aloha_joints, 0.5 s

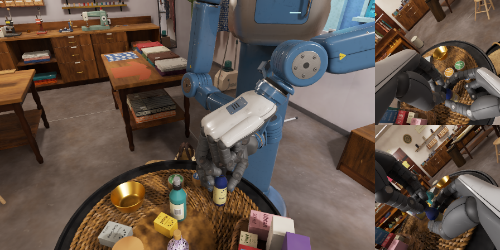R joints 4 10 -45 98 111 84 -12, 681 -131 1097, 97 0 -23, -1 -100 -1, 27, tips 21 41 176, 34 88 179, 9 89 178, -14 60 80, -31 60 72. L joints 79 21 -100 94 69 -41 14, 687 -128 1162, 0 1 -100, -41 91 0, 12, tips 22 -50 176, 34 -83 178, 8 -83 177, -15 -61 79, -31 -59 72. Torso joints 708. Camera 1130 -97 1536, -83 -22 -51, -24 97 -2
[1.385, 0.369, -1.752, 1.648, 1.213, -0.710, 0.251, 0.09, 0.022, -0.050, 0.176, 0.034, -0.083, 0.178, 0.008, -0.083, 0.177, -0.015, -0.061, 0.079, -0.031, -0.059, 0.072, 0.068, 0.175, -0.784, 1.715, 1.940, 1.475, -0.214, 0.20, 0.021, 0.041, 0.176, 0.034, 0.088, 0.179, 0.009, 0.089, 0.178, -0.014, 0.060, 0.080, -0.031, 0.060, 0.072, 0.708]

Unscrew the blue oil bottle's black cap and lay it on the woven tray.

[1.302, 0.332, -1.678, 1.760, 0.710, -1.079, 1.087, 0.00, 0.027, -0.079, 0.166, 0.030, -0.067, 0.172, 0.008, -0.072, 0.171, -0.015, -0.062, 0.079, -0.031, -0.059, 0.072, 0.068, 0.175, -0.785, 1.713, 1.940, 1.475, -0.213, 0.09, 0.024, 0.071, 0.167, 0.031, 0.071, 0.173, 0.008, 0.075, 0.173, -0.015, 0.060, 0.080, -0.031, 0.060, 0.072, 0.708]
